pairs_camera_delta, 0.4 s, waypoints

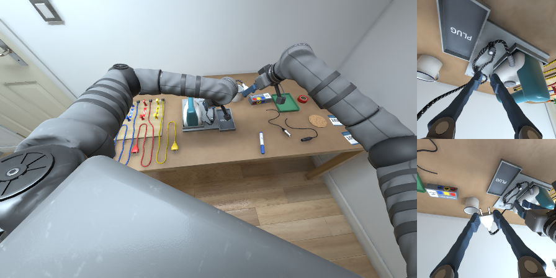R 189 -222 646, -27 2 96, -83 50 -24, 33. L 7 -174 754, -22 1 98, -92 33 -21, 21. Camera 1415, 0 -56 -83

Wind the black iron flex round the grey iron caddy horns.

R: position x=-52 y=+0 z=-54 rotation rx=-5.3 ry=+2.2 rz=+3.5 grip=-33 | L: position x=-30 y=-12 z=-91 rotation rx=-10.4 ry=+15.6 rz=+25.6
